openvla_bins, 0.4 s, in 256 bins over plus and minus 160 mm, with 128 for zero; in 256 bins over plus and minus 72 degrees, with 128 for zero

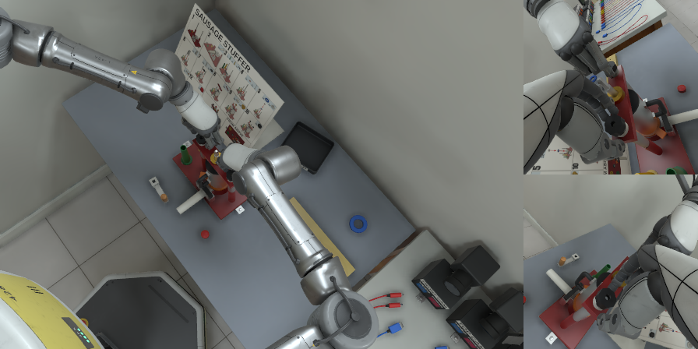R -72 0 1131, -5 32 95, -82 -56 14, 22, tips 14 24 133, 16 77 135, 7 48 74, -11 45 67. L -160 -101 1160, -7 29 95, -82 -57 11, 38, tips 14 -23 134, 26 -78 135, 6 -77 135, -11 -44 71. Base. Camera 1340, 7 -31 -95

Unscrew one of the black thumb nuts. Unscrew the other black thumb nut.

127 128 128 122 152 203 55 128 128 129 128 128 128 128 127 130 128 127 130 128 129 127 122 152 203 92 128 128 128 128 128 128 128 128 128 128 129 129 128 128 128
